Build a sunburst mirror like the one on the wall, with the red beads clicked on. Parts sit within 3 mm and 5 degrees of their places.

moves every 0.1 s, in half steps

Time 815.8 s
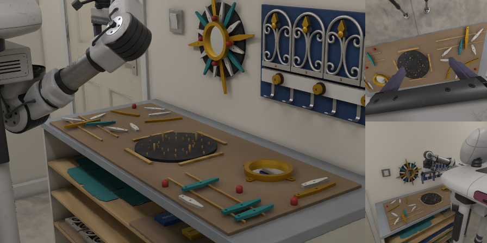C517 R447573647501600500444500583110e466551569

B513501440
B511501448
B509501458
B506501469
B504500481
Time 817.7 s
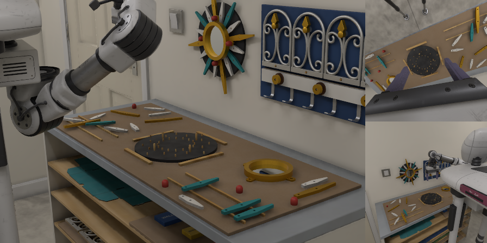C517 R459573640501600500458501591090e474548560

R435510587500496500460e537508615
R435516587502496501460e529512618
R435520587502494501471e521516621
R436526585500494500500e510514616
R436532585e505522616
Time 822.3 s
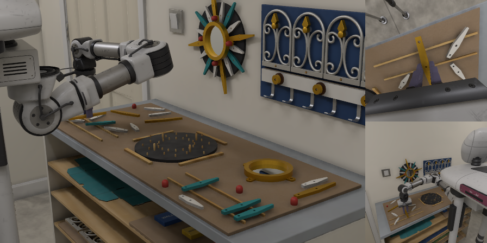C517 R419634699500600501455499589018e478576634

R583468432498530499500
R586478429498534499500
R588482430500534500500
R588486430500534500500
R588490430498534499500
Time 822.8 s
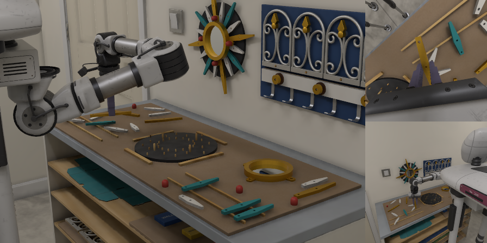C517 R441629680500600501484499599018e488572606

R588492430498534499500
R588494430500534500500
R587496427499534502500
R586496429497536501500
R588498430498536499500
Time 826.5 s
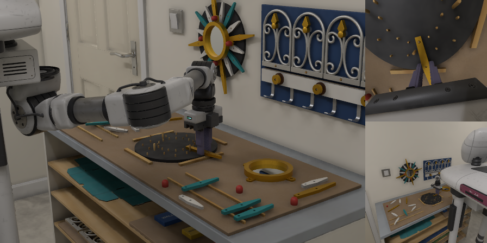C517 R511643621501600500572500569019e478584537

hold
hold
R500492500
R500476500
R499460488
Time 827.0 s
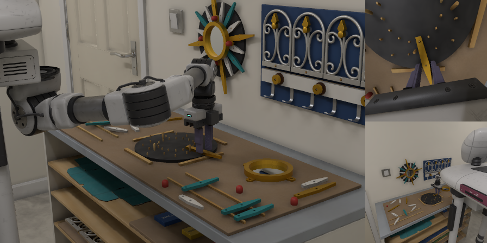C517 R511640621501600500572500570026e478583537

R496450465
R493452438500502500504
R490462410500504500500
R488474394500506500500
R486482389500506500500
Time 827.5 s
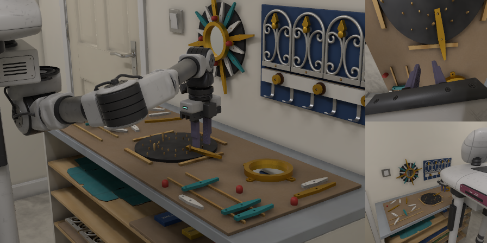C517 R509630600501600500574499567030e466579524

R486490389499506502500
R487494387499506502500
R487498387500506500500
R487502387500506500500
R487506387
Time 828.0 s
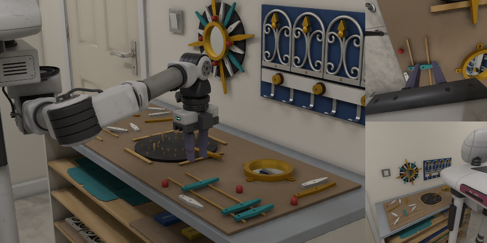C517 R505629570501600500578499563030e444582508

R487510387499506502500
R488516390499506502500
R488524394500506500500
R490530415500504500500
R492530444
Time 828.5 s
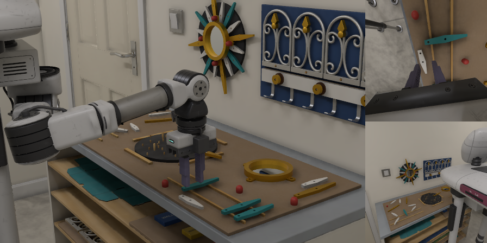C517 R501635544500600501580500560030e425589500

R497522472
hold
R501502498
R500500500
hold
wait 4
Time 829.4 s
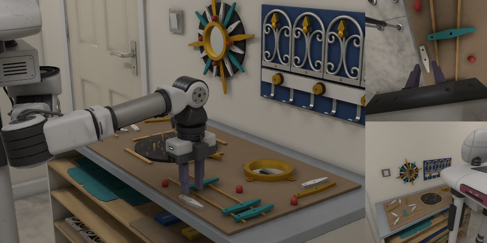C517 R501637542500600500580500560030e423590499

R500518500
R498536499498500499500
R498540499
R500532500
R500518500
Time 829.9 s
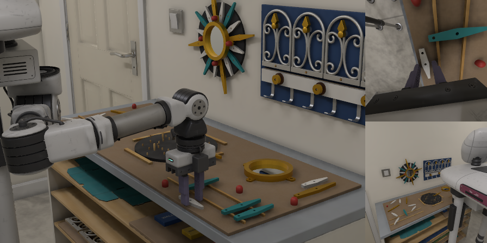C517 R501645542500600499580500560030e422593499

hold
hold
R500500500501500498470
hold
R500500500500500500500
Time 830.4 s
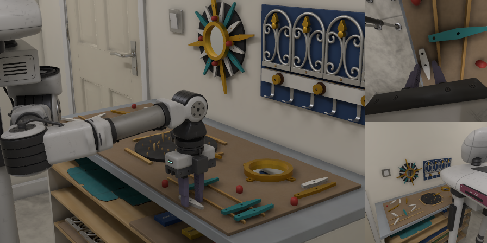C517 R501645542501600500580499560030e422594499

hold
hold
hold
R500498500
R499486502
R498472505500502500500
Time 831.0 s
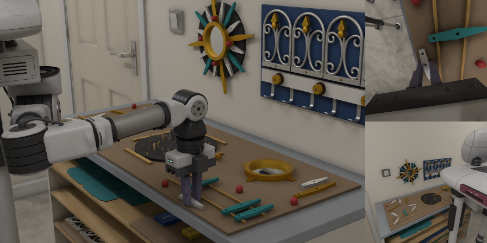C517 R500644542501600499580500560018e422593499

R492456527500510500500
R487448553500520500500
R481454577500528500500
R478466589500534500500
R478476595502536501500
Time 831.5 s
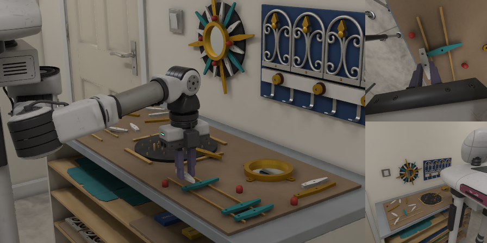C517 R497633557501600499590499543018e427585501

R478484595502536501500
R477488592502536501500
R477492592500536500500
R477496592500538500500
R478498593502538501500
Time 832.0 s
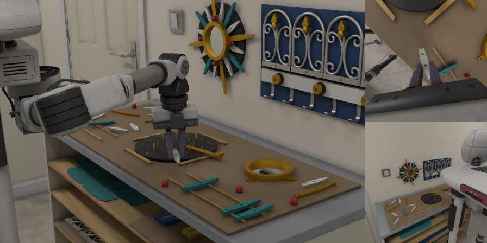C517 R491630582501600499599499511018e441576508

R478500593502538501500
R477504592502536501500
R477508592500536500500e569482552
R477510592500538500500e575500557
R478516593500536500500e575498564
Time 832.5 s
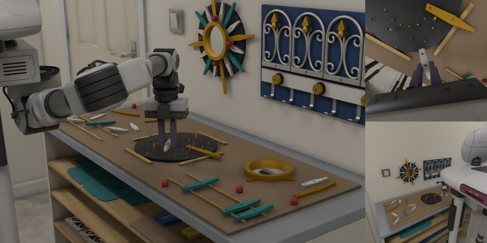C517 R486631606501600499598499478018e458570521

R480522585500532500500
R486524562500524500500
R491524535503514499500
R495514515
hold
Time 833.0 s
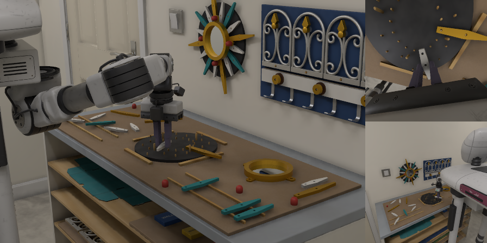C517 R482637620501600500592499461018e469568532

R500500500500500500500
hold
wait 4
R500510500
R500520500
R499526502
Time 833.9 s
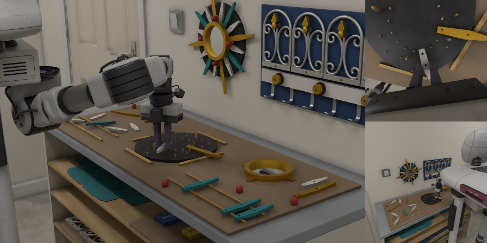C517 R482639620501600500592499461018e469569532

R499522502
R500518500
R500514500
R500508500
hold
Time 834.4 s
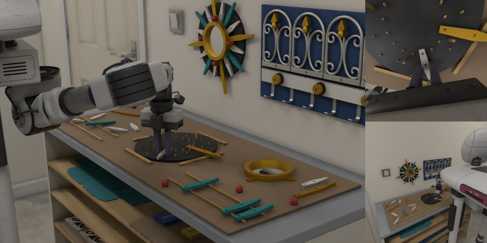C517 R482643621501600500592499461018e470571533

hold
R500502500500500500510
R500502500500500500507
hold
hold
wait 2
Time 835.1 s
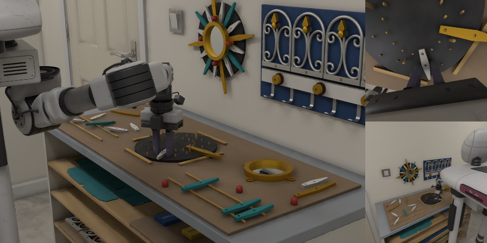C517 R482643621501600500592499461025e470571533

R500492500
R500478500
R506464492500502500500
R510452478499506502500e478490480
R520450454499512502506e467504461
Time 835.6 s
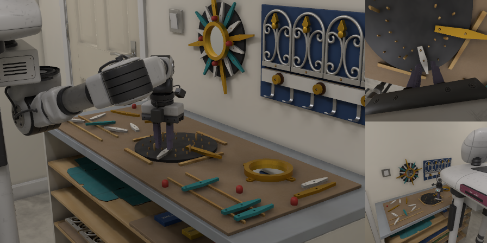C517 R483636619500600500591499459025e468569531

R532458429500520500500e450508445
R542472411500526500500
R542482405500530500500
R545490404500532500500
R545494404500530500500
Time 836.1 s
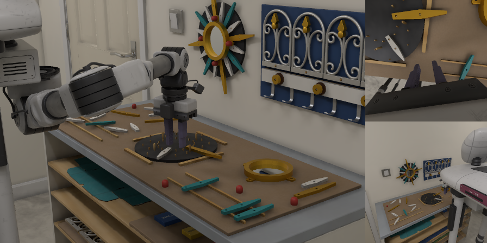C517 R493629597500600500579500439031e452571516

R545500404500530500500
R543506403500530500500
R542514405498530499500
R541522409498528499500
R534524428500522500500
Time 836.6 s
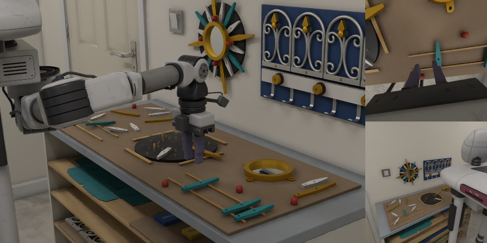C517 R504631571500600500560500420031e440574508

R522526455500514500500
R512520479
R503510493
R501502498
hold
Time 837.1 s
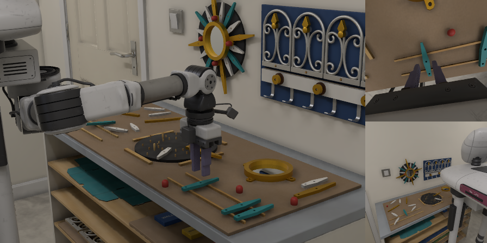C517 R507635565500600500555500416031e438576507

hold
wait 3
R498518499
R498536499
R498542499
R500532500
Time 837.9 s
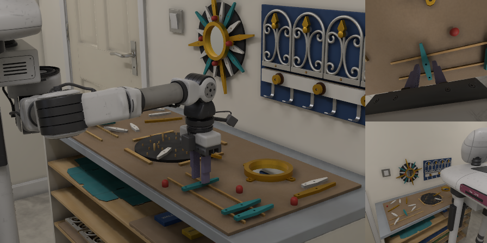C517 R507640565500600500555500416031e438579506

R500518500498500499500
hold
R500502500
R500500500500500500469
R500500500
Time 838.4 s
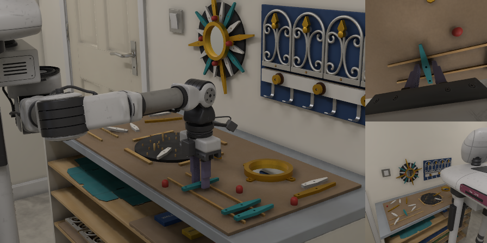C517 R507644565500600499555499416031e439580506

hold
hold
hold
hold
R500498500
R500486500
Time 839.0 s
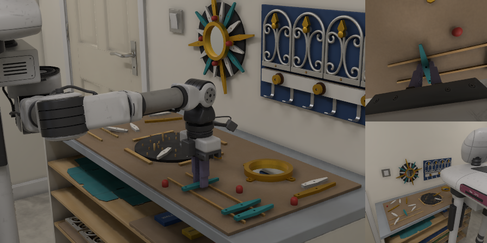C517 R507644565500600499555499416018e439580506

R501472507500502500500
R503456532500508500500
R506450560500512500500
R509456583500516500500
R512468597500520500500
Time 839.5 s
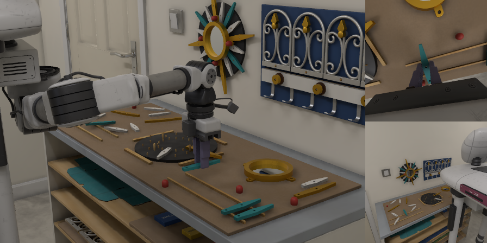C517 R508633575500600499548499412018e445573511

R512478606500524500500
R511484608502524501500
R511490608502524501500e574502559
R512494606500524500500e577520563
R512500606500524500500e572512569
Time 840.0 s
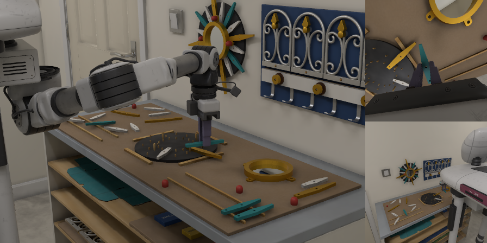C517 R511629603500600499528499404018e465571527

R512502606501524498500e564496579
R511506608501524498500
R512512606500524500500
R512518602500524500500
R511524594501520498500
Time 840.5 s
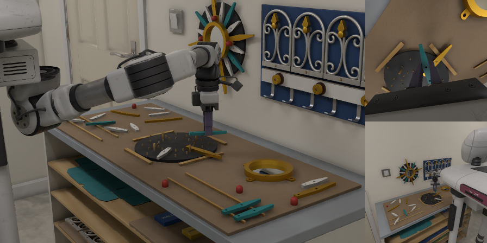C517 R515632631500600499506499400018e480570549

R508526567501514498500
R505524537
R502516514
R500506504500502500500
hold
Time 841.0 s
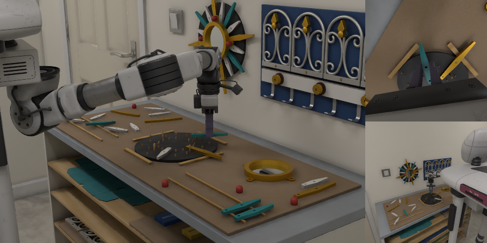C517 R516637641500600499499499400018e485571558

R498500499500500500500
hold
hold
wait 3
R500510500
R500522500
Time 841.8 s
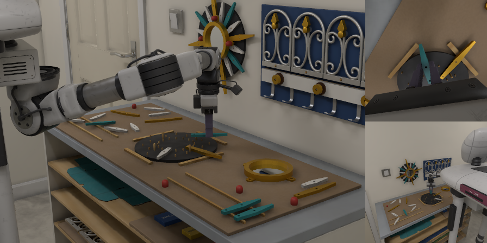C517 R516637641500600499499499400018e485572557

R500526500
R500522500
R500518500
R500516500
hold
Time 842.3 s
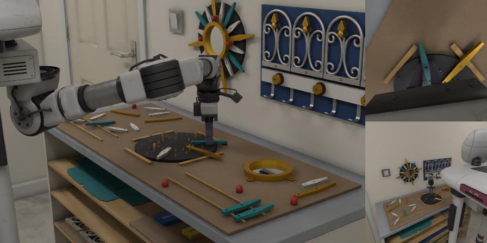C517 R516643641500600499499499400018e486574557

hold
hold
R502500501500500500510
R502500501500500500508
hold
hold
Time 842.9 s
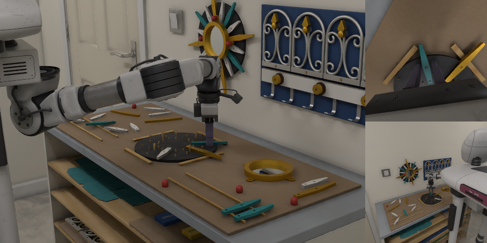C517 R516643641500600499499499400028e486574558

R500492500
R501476498
R495462511
R483454534500504500500
R470458563500506500504
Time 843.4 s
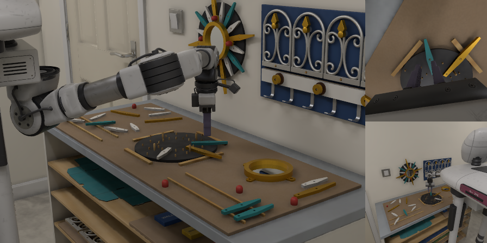C517 R514635646501600500497500400026e486571560

R462468586500508500500
R455478601500510500500
R453484606500510500500e519512590
R454488604500510500500e519528590
R454492604500512500500e511520594
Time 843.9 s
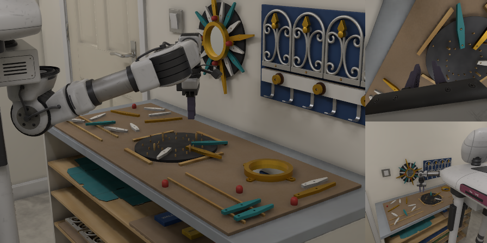C517 R503630672500600499489499401030e490571581

R454494604500512500500
R451494605502510501500
R453496606502510501500
R453500606500512500500
R453502606500512500500
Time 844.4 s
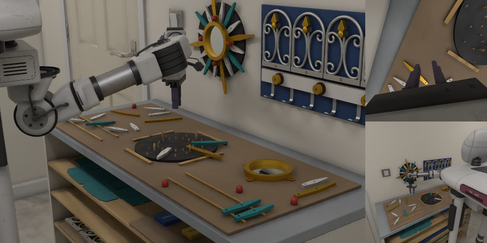C517 R491629701500600499478499402030e487572608

R453502606501510498500
R454504604501510498500
R454506604502510501500
R454510604502510501500
R454512604501512498500
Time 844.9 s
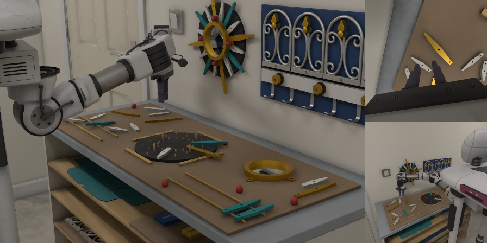C517 R480630726499600499470499405030e476575636

R454516604501510498500
R455522601502510501500
R465526585502508501500
R478528556501506498500
R489522530
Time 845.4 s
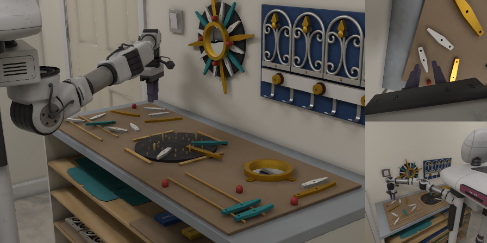C517 R470636749500600499462499408030e455584660

hold
hold
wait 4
R500500500
hold
hold
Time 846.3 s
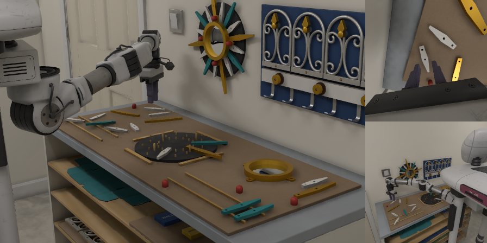C517 R470637750500600500462500408030e453585662

R502518501500498500500
R504534502
R504540502
R502532501
R500518500
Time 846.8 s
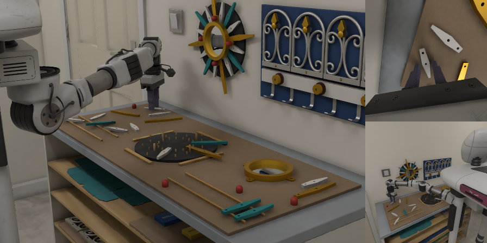C517 R470644750500600500463500407030e454588662

hold
R500500500
R498500499501500498470
hold
hold
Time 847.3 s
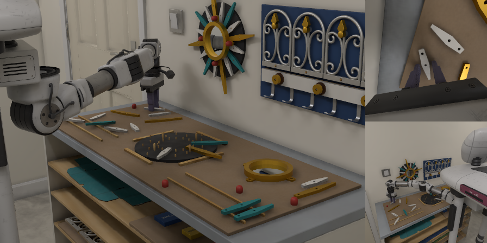C517 R470645750501600500463501407030e455588661

R500500500
hold
hold
R500492500
R501480498
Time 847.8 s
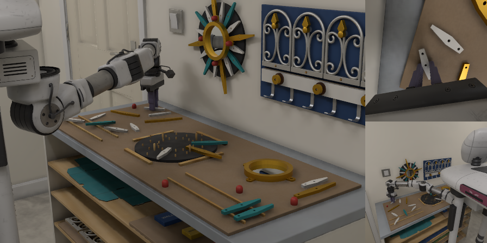C517 R470644750501600500463500407018e455588661

R499464482
R501454452
R505452425
R505460406499500502500
R500472397
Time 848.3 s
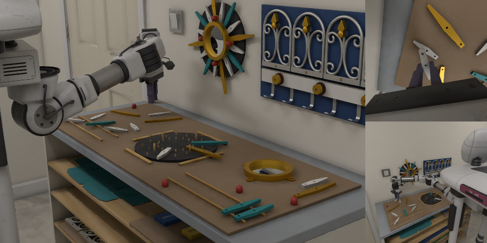C517 R470633734501600501463501407018e469578646

R499480393
R502484392
R503488390497502501500
R502492392
R502494392e536488400
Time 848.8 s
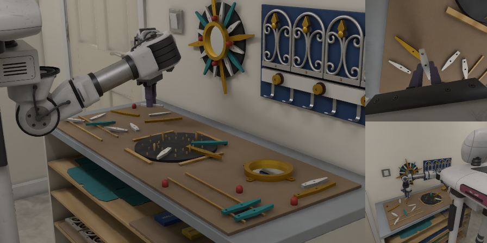C517 R470630706501600500462501407018e483569619

R500498391e539514397
R502500392e534520399
R502502392e523508394
R503502390499502502500e512500394
R502506392
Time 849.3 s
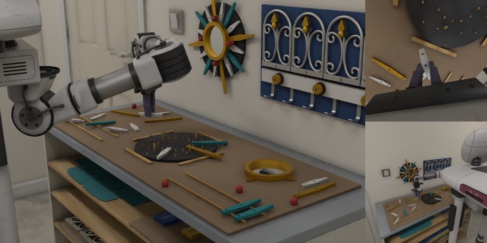C517 R470630677501600500462501408018e490571592

R502510392
R501516393
R501520400
R502522418
R502522446
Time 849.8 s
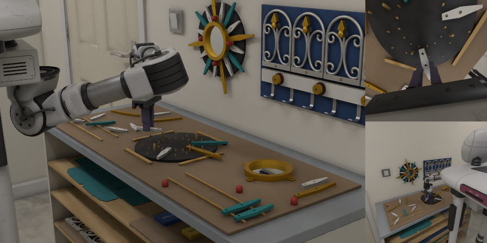C517 R470635652500600500461500408018e487572565

R501518472
hold
hold
R500500500
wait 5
R502510501500502500500
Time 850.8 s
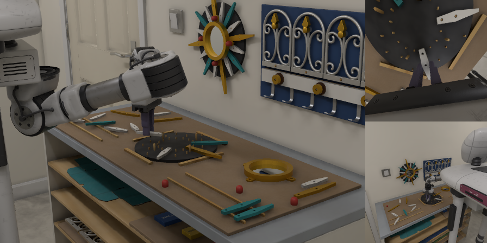C517 R470637650500600500461500408018e487573562

R501522503e506516501
R501526503
R499522502
R500518500
R500514500
